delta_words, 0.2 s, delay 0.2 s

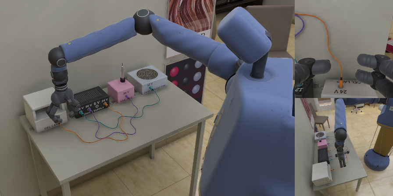R -397 1111 1437, -1 100 -1, -82 -1 -57, 41, tips 0 -33 159, 15 31 160, -15 31 160. Base. Camera 1257, 1 56 83, 100 -2 0

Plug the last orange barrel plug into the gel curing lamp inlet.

done
